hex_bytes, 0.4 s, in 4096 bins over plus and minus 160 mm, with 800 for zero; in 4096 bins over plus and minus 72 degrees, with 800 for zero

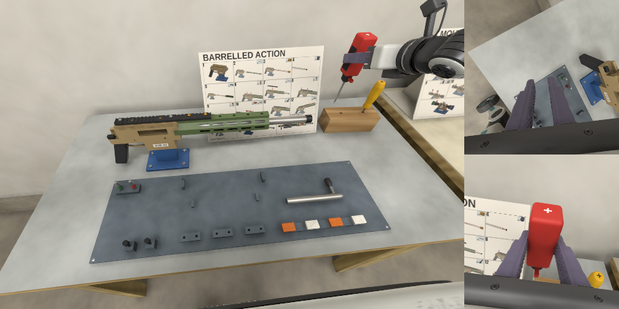R 358 260 571, -11 43 90, 99 1 12, 42. L -427 278 163, -3 95 31, 25 -29 92, 22. Base. Head -6 51. Camera 1342, 0 78 63, 100 0 0

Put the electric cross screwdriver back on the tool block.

69BA5792B7A1809833C08800800800800800800D3C800800800800800
